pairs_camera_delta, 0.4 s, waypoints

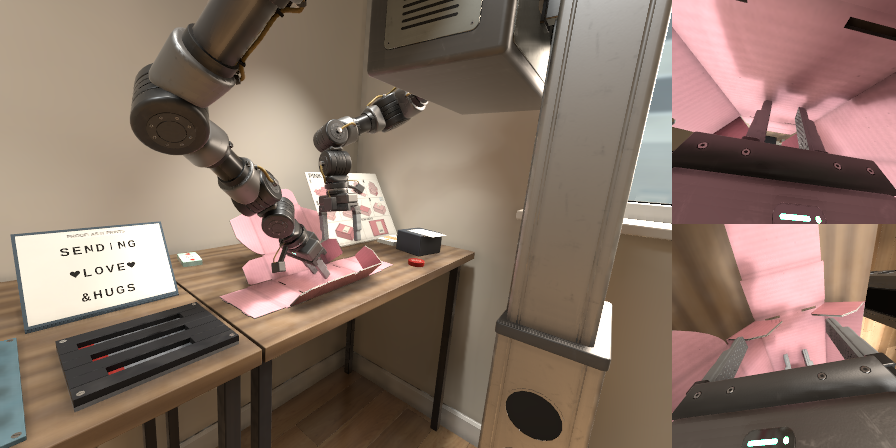R 14 35 901, 8 99 8, 76 -1 -66, 110. L -44 125 827, 41 68 61, -72 -17 67, 34. Base. Camera 299, 5 -98 -19

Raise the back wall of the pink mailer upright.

R: position x=+20 y=+13 z=-13 rotation rx=-1.9 ry=+0.0 rz=-1.9 grip=-1 | L: position x=+0 y=+11 z=+2 rotation rx=-0.7 ry=-0.5 rz=+0.6 grip=+1 | base forward=+0 left=+0 turn_left=+0.0
